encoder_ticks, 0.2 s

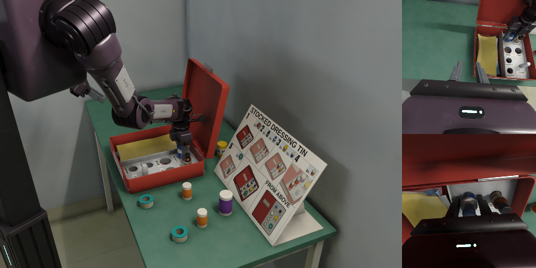R joints 22 -7 -19 47 -2 -71 48, 514 -70 47, 0 -1 -100, -44 -90 1, 41. L joints -42 41 10 123 -29 -22 37, 391 259 237, 64 -31 -71, -44 -90 0, 30. Torso joints 944. Base. Camera -375 -934 868, 65 56 -51, 65 -76 0
2299,1971,1836,2588,2021,1246,2595,41,1565,2520,2160,3451,1720,1802,2472,30,944,0,0,2048

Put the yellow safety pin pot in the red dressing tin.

2284,1976,1835,2634,2021,1215,2594,41,1565,2520,2159,3451,1720,1802,2472,30,944,0,0,2048
